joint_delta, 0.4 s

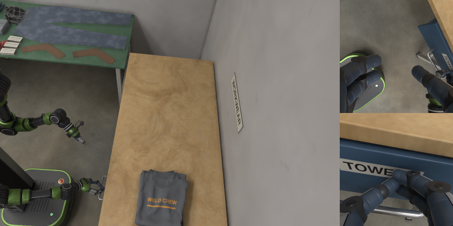R joints -16 -2 75 56 -32 31, 589 -53 743, 86 1 -51, 14 -97 22, 0, tips 0 -5 144, 12 3 145, -12 5 146. L joints 2 -17 136 26 -74 139, 435 187 942, 24 1 -97, 75 -63 18, 41, tips 0 30 146, 12 -28 147, -12 -28 147. Torso joints 641. Base. Camera 885 -568 2432, 6 57 -82, 99 3 10

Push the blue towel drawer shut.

R500510486500506495500t500502499i500500501m500500500 Lt500501500i500500500m500500500 B500500500
